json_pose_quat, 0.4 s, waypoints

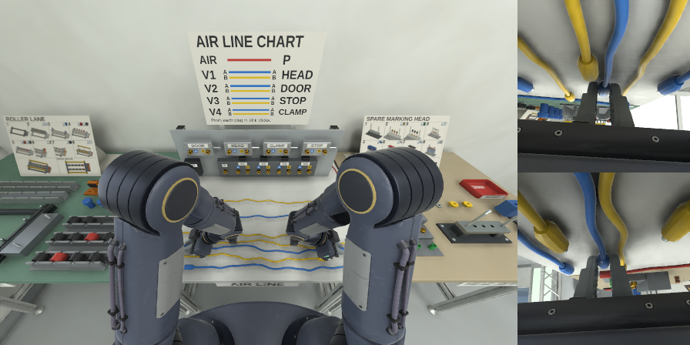R 321 -288 18, -2 -74 -67, 100 -2 0, 14. L 337 248 18, 2 74 -67, -100 3 0, 14. Base. Camera 56 -1 626, 74 -1 -67, -1 -100 0
{"right": {"position": [0.321, -0.288, 0.018], "rotation": [0.283, 0.654, 0.638, -0.291], "gripper": 0.014}, "left": {"position": [0.337, 0.248, 0.018], "rotation": [0.291, -0.637, 0.656, 0.283], "gripper": 0.014}, "base": [0.000, 0.000, 0.000]}

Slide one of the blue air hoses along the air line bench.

{"right": {"position": [0.322, -0.288, 0.018], "gripper": 0.025}, "left": {"gripper": 0.025}}
